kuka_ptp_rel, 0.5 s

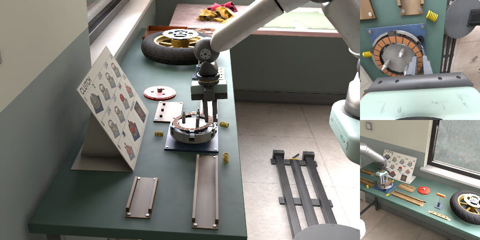R joints -31 41 -29 95 23 56 83, 560 104 80, -9 0 -100, -100 0 9, 14. Torso joints 487. Base. Camera 586 1380 700, 5 -90 -44, -100 -6 2

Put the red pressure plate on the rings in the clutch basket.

PTP_REL {A1 0.25, A2 0.55, A3 0.25, A4 0.18, A5 0.29, A6 -0.67, A7 -0.32}
GRIP(29.3)
